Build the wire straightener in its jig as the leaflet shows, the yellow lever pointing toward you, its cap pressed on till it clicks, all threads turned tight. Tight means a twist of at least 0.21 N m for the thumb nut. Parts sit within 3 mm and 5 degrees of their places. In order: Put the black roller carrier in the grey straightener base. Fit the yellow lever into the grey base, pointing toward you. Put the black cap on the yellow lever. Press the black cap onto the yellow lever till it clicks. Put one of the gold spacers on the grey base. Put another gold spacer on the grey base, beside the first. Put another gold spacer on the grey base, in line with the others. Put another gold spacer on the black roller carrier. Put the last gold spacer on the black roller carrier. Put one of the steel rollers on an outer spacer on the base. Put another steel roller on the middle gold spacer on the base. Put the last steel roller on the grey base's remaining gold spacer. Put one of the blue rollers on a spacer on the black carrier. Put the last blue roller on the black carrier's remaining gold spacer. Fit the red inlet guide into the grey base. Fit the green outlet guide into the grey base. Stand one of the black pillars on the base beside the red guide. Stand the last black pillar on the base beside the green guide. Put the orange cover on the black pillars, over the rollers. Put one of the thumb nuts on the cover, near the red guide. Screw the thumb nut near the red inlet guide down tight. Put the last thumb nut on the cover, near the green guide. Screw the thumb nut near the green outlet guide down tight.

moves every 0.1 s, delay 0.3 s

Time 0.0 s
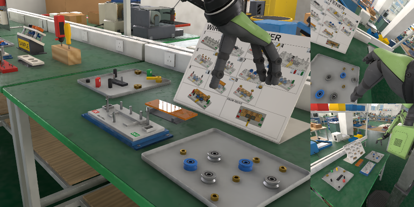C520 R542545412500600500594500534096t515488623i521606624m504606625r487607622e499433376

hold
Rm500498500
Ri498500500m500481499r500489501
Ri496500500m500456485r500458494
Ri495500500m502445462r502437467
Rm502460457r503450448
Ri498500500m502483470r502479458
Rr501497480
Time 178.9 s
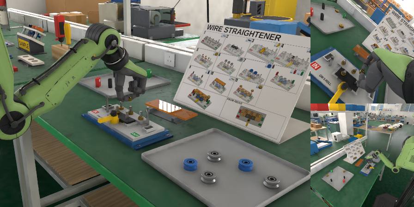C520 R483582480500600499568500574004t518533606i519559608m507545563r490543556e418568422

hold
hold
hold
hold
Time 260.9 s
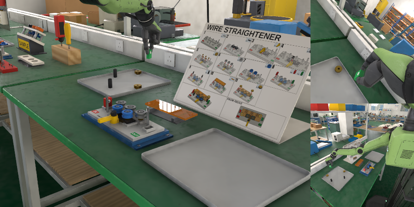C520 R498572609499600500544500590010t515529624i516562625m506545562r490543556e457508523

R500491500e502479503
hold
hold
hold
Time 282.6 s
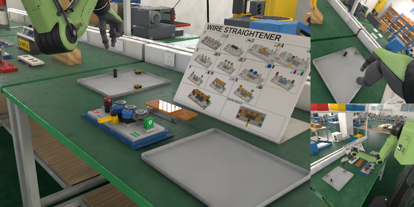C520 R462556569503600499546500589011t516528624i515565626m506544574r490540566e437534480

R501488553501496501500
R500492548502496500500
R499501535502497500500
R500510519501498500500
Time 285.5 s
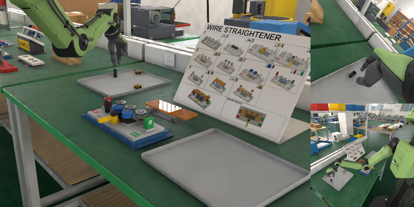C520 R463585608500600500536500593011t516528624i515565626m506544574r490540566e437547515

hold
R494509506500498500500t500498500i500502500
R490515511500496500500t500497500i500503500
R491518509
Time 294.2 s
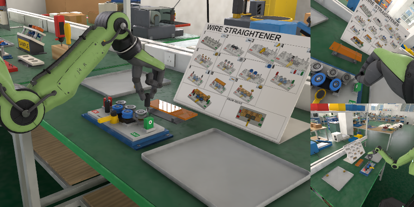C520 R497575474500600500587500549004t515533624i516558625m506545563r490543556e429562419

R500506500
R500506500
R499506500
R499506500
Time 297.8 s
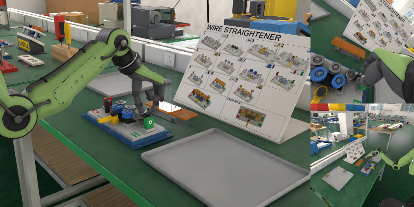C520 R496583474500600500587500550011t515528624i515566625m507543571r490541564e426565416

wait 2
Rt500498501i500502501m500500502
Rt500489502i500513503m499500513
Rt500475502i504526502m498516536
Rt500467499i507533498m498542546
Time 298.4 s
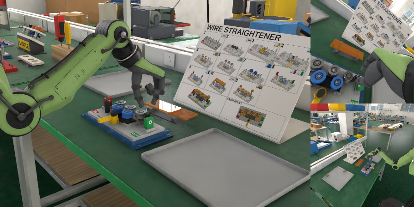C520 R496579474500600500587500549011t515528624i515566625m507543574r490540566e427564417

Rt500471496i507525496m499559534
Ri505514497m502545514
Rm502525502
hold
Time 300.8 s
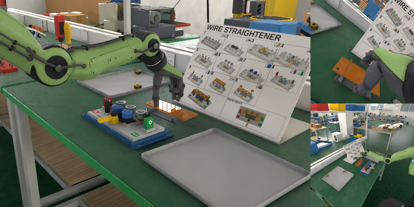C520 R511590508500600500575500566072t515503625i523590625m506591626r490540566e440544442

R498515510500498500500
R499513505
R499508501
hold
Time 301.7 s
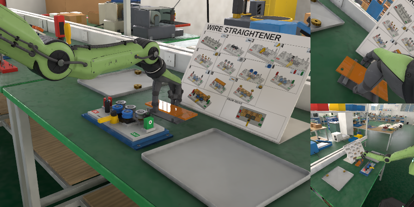C520 R511596511500600500573500568072t515503625i523590625m506591626r490540566e441542444

Rt500503500i500495500m500495500
Rt500503500i500495500m500495500
Rt500503500i500495500m500495500
R500500500t500503500i500495500m500494500
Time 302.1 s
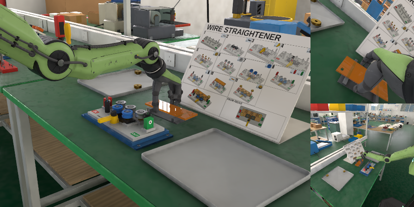C520 R511596511500600500573500568064t515506625i523584625m506585626r490540566e441542444

Rt500503500i500495500m500494500
Rt501500500i500499500m500499500
Rt501512499i500496499m500495498r500500498
Rt502525497i499491499m500490497r500500497
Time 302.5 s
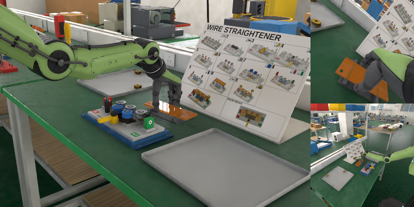C520 R511596512500600500573500568056t515508625i523579625m506580626r490540566e441542444

Rt502532495i499486498m500486496r500500497
Rt501530495r500500497
Rt501532494i499483497m500483496r500500497
Rr500500497
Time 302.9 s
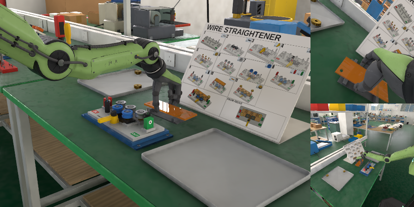C520 R511596511500600500573500568053t515510625i524578625m506578625r490540564e441542444

Rr500500497
hold
R500493499r500501497
R499482497500501500500
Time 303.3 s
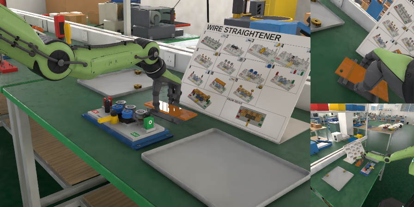C520 R511596511500600500573500568052t515510625i524577625m507578626r490541560e441542444

R497474488501503500500
R493472473500505501500t503532493r500501499
R489474461500506501500
R486477457500507501500
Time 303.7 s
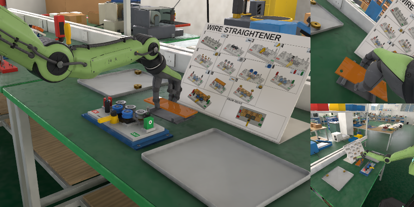C520 R511592511500600501574499567052t515510625i524577625m507578626r490541557e440543444

R485480455500508501500
R484480456499508501500
R484479455499508500500
R483479456499508500500
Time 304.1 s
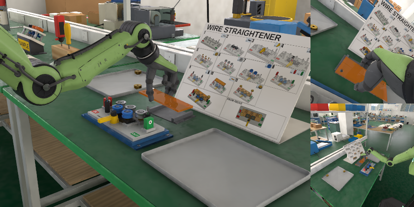C520 R505581495500600502580499560052t515511624i524577625m507578626r490542556e435553434

R484483459499508500500
R486489463498508500500
R491498473499506501500
R496507486499504501500
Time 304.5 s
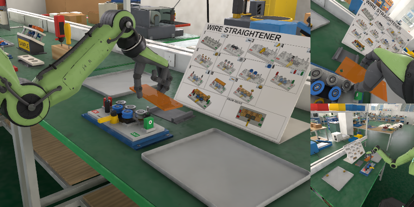C520 R498573477500600501586499550052t515510624i524577625m507578626r490542556e431560423

R500510496500502501500
hold
hold
hold
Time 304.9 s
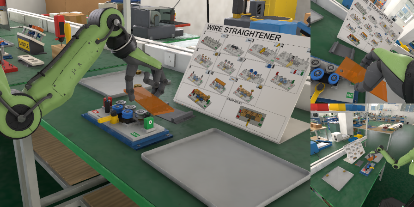C520 R494573468500600500590500543052t515511624i524577625m507578626r490542556e429564414

hold
B499500505
R500500500t504532494m499483495r500501499 B496500519
B491500538
B488499552
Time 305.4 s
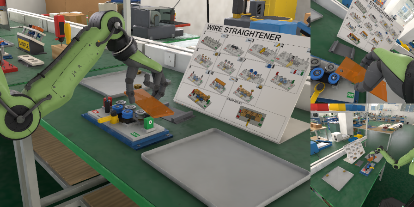C520 R495574468500600500590500543052t515511624i524577625m507578626r490542556e428564414

R498499501 B487499557
B489499551
B492500536
R501500499 B496500516
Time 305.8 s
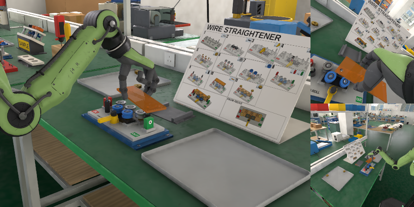C520 R488574479499600500586500551052t517510624i524577625m507577626r490543555e426564419

R501500498
Rt501533494m499484495
hold
hold
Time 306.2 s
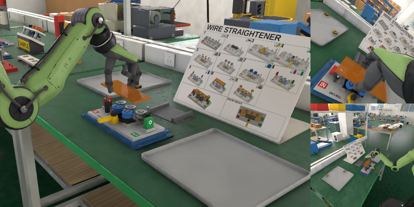C520 R477574491500600500580500560052t517510624i524577625m507577626r490543555e423564425

hold
R501506500500499500500
R502512500499499499500
R501513500499498499500
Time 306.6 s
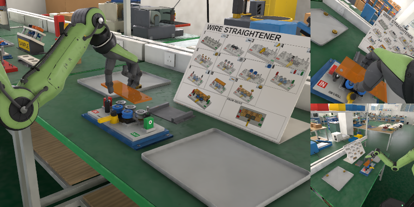C520 R478574491500600500580500560052t516510625i524577625m506577626r490543555e423564424

R500509500499498499500
R499504500
Rt500533493
hold
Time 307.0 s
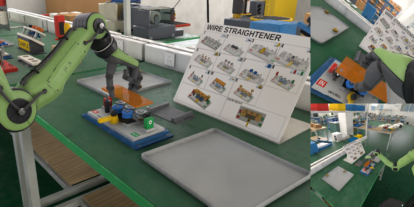C520 R478578491500600499579500561052t516510625i524577625m506577626r490543555e422565423

hold
R500500500
R500502501499500500500
R500504501
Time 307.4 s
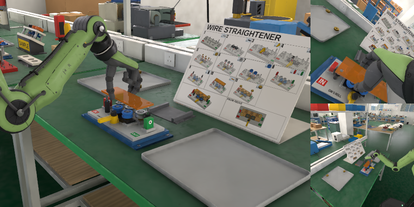C520 R478579491501600499578500562052t515510624i524577625m506577626r490543555e422565423

R500505500
R500506500
R500505500500500500500
R500505500
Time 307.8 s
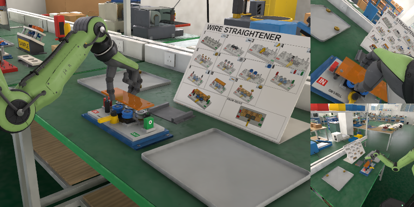C520 R478579491500600499578501563052t515510624i524577625m506577626r490543555e422565423

R500506500
R500506500
R500506500
R500506500
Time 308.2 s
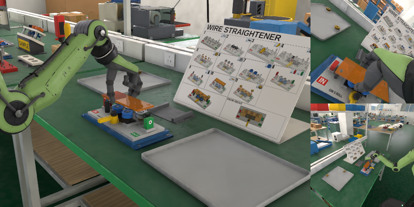C520 R478582491500600499578501562052t515510624i524577625m506577626r490543555e421565422

R500506500
R499504500
hold
hold
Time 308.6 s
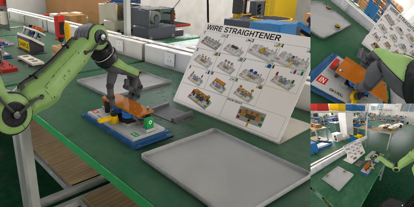C520 R478584491500600499578501562052t515510624i524577625m506577625r490543555e421566421

R500500501
hold
hold
R500499500t500517498i499492499m500492498
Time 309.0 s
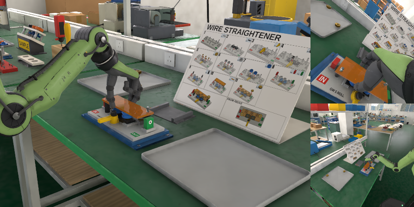C520 R478586491500600499578501562052t516510624i524577625m506577625r490543555e420566421

R500498500t499500500i500500501m500499500
Rt500499500i500502500m500502500
Rt500498500i500503500m500503500
Rt500497500i500504500m500504500
Rt500495500i500507500m500507500r500499503
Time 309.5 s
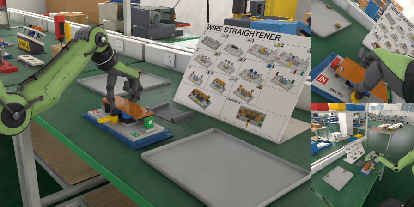C520 R478585491500600499578501562054t516509624i524578626m506578626r490543555e420566421

Rt500498500r500499505
Rt499501500r500499505
R499500501t499503500r500499505
Rr500499505
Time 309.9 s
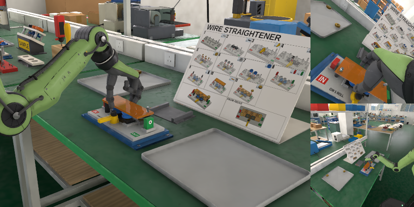C520 R479585491500600499578501563060t516506624i524582626m506582626r490543555e420566421

Rr500499504
Rt500501500r500499503
hold
hold
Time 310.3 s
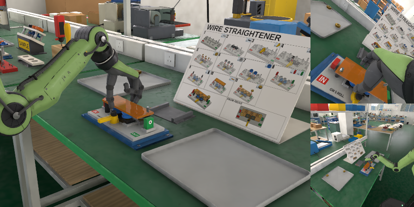C520 R478585491500600499578501563065t515506624i524586626m506586626r490541563e420566421

R500486498501502500500
R502474495502506500500
R509471483502511501500
R515478472500515501500
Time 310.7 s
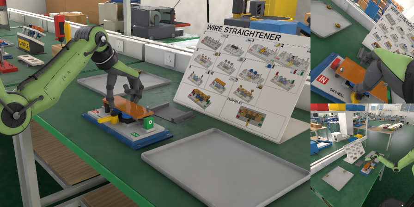C520 R478585491500600499578501563064t515507624i524586626m506586626r490540566e420566421

R519484466500517500500
R519489466499518500500
R518491466499518500500
R517491467499517500500
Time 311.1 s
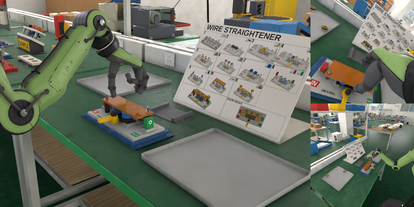C520 R482574483499600501588500548064t515507624i524586626m506586626r490540566e426564419

R517492468499517500500
R517492468499518500500
R517491469499518499500
R516491470499517499500
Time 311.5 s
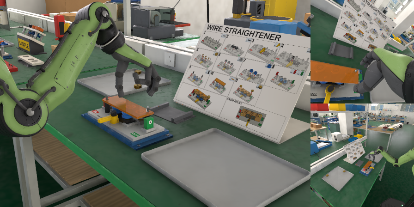C520 R489570469500600501597500525064t515507624i524586626m506586626r490540566e433562409

R516491471499517499500
R516492471499517499500
R516492469498517498500
R516492467498517497500
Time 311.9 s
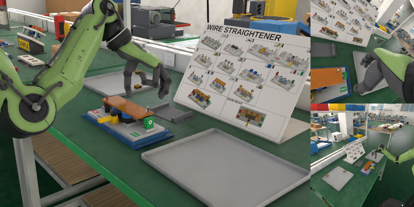C520 R496567456500600500600500499064t515507624i524586626m506586626r490540566e440558401

R517495467497515497500
R516500470497513497500
R510508480498509499500
R504512491500506501500
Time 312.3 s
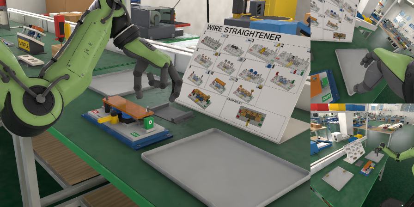C520 R502564443503600497597496474064t515507624i524586626m506586626r490540566e445553394

R501509498
hold
hold
hold
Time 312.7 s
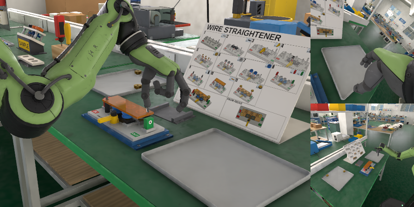C520 R506567436503600495593495463064t515507624i524586626m506586626r490540566e447550389

R500500500 B501500502
B503500509
B507500519
B512500529
R500500502 B516501537
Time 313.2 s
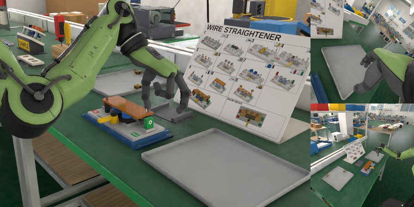C520 R506567437503600495593495463064t515507624i524586626m506586626r490540566e447551389

B519501546
R500500502 B522501554
B526501560
B528502567
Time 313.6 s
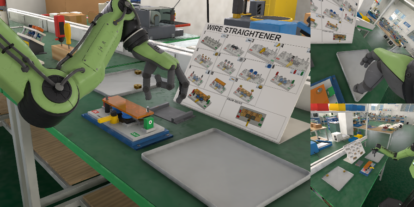C520 R507567456504600495596495472064t515507624i524586626m506586626r490540566e451551400

B530502574
B532502578
B534502580
B535503583
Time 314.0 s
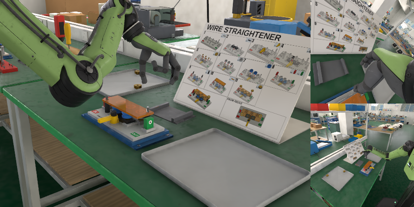C520 R503567494504600496599495490064t515507624i524586626m506586626r490540566e458551428

R499500501 B535503585
B535503584
B534503582
B533503579
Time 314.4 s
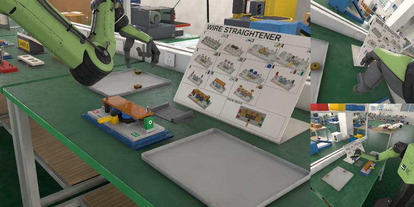C520 R488567540505600497599495514064t515507624i524586626m506586626r490540566e460551465

B532502576
B530502571
B527502566
B525502560
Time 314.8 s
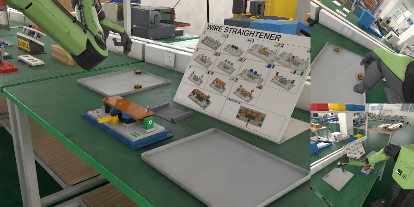C520 R462567583506600498593495537064t515507624i524586626m506586626r490540566e453551503

B522501552
R500499499 B518501543
B514501535
B511501527
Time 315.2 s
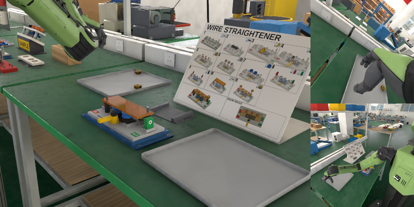C520 R438567608506600499585495552064t515507624i524586626m506586626r490540566e440551532

B507501517
R501500499 B503501508
hold
hold
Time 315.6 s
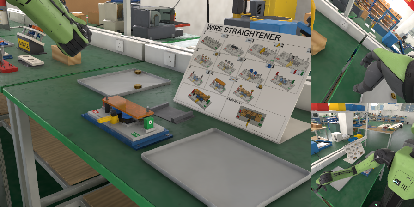C520 R420567623506600500579495562064t515507624i524586626m506586626r490540566e431551547

hold
hold
R503492500503503500500t500504500i500497500m500496500 B500500500
R508486500506506500500t500511500i500489500m500489500
